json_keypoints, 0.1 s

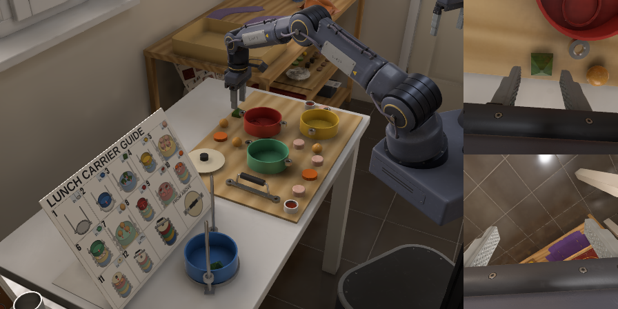R 403 -306 278, 0 0 -100, 0 100 0, 110. L 650 353 63, 0 0 -100, -56 83 0, 50. Base. Camera -680 1099 918, 72 -39 -58, -48 -88 -1
{"right": {"points": [402.9, -306.3, 398.4, 402.6, -371.2, 278.4, 402.6, -241.2, 278.5]}, "left": {"points": [649.4, 353.5, 183.3, 630.1, 382.4, 63.2, 669.2, 324.6, 63.3]}, "base": [0.0, 0.0, 0.000]}

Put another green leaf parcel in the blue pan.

{"right": {"points": [403.0, -306.0, 398.4, 402.8, -370.9, 278.4, 402.8, -240.9, 278.4]}, "left": {"points": [649.3, 355.4, 165.4, 629.1, 383.7, 45.3, 669.7, 327.0, 45.4]}, "base": [0.0, -0.1, 0.000]}
